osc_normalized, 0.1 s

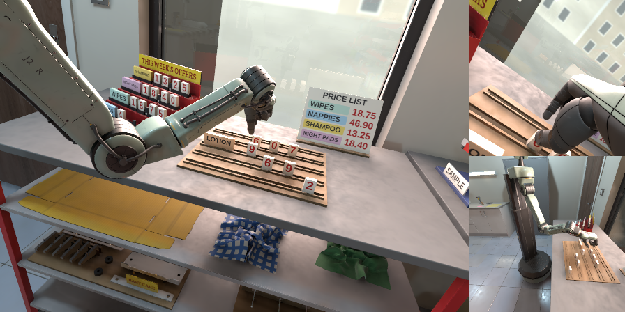R 746 113 941, 25 22 -94, 73 60 33, 11, tips 19 35 149, 21 78 150, 8 52 90, -13 49 79. Base. Camera 173 -541 1269, 55 70 -46, 82 -56 14

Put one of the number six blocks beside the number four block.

[0.038, -0.020, -0.011, 0.000, 0.000, 0.000, 0.81, 0.000, 0.000, 0.000, 0.000, 0.000, 0.000, 0.000, 0.000, 0.000, 0.000, 0.000, 0.000, 0.000, 0.000, 0.000]
